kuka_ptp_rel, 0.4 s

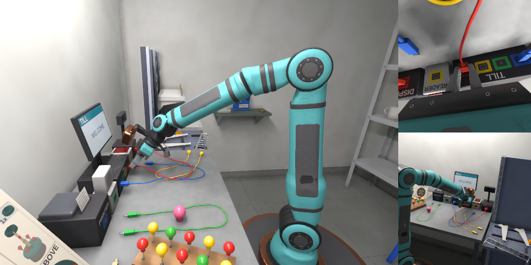R joints 46 3 118 37 28 -54, 593 -456 811, 59 -21 -78, 34 94 0, 19. Camera 703 371 1249, -43 -83 -34, -89 45 3

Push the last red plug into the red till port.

PTP_REL {A1 -0.05, A2 0.13, A3 -0.18, A4 -0.26, A5 0.07, A6 0.43}
GRIP(0.3)
